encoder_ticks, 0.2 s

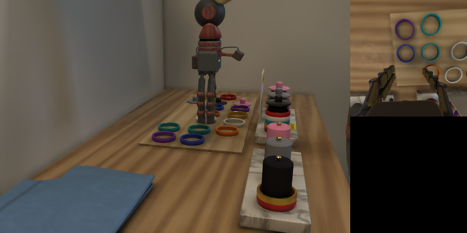R joints -2 24 36 89 1 32 6, 591 24 96, -1 1 -100, -10 -99 -1, 84. Torso joints 314. Base. Camera 506 1030 372, 17 -95 -27, -98 -18 -1
2025,2323,2452,3056,2065,2413,2121,84,314,0,0,2048

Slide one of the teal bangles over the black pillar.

2082,2372,2446,3010,2052,2411,2075,84,314,0,0,2048
